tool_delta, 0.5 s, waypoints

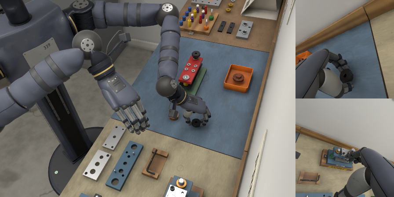R -107 602 487, 0 100 0, 68 0 -73, 96, tips 15 -12 123, 21 106 124, 4 106 125, -13 107 122, -28 104 102. L 100 887 651, 0 100 0, -100 0 2, 29, tips 16 -25 124, 24 -69 125, 5 -70 125, -9 -40 60, -21 -40 54. Camera 915, -7 74 66, 100 10 0

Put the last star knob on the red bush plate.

R500500500 L433509437500500492485t502479494i498513497m501511497r499499498l500499497
